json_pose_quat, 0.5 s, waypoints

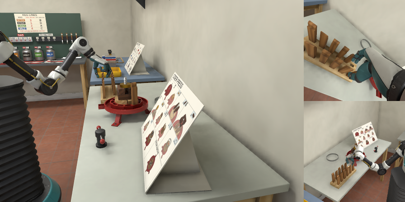R 551 -295 160, 0 0 -100, 77 -64 0, 40, tips 15 19 124, 24 74 126, 7 74 126, -10 40 66, -21 39 60. Base. Camera -319 -1346 454, 75 57 -33, 61 -80 0
{"arm": {"position": [0.551, -0.295, 0.160], "rotation": [0.001, 0.906, 0.424, 0.000], "gripper": 0.040, "thumb": [0.015, 0.019, 0.124], "index": [0.024, 0.074, 0.126], "middle": [0.007, 0.074, 0.126], "ring": [-0.010, 0.040, 0.066], "little": [-0.021, 0.039, 0.060]}, "base": [0.000, 0.000, 0.000]}

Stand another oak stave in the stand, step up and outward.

{"arm": {"position": [0.552, -0.295, 0.124], "rotation": [0.001, 0.905, 0.425, 0.001], "gripper": 0.009, "thumb": [0.015, 0.036, 0.124], "index": [0.024, 0.057, 0.125], "middle": [0.007, 0.059, 0.125], "little": [-0.022, 0.039, 0.059]}}
